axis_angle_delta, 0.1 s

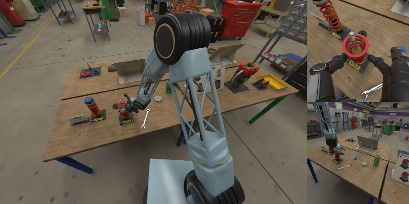R 581 462 184, 36 58 -73, 78 -62 -11, 59, tips 0 -42 175, 30 101 174, 0 40 178, -30 94 177. Camera 18 207 934, 65 3 -76, 5 -100 0

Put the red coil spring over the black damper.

position: -0.3 -5.3 0.3; rotation: -0.24 0.00 -0.97 5.4; gripper: 7.3; thumb: 0.0 -0.9 0.1; index: 0.0 1.2 -0.7; middle: 0.0 0.8 0.0; ring: 0.0 1.6 -0.8
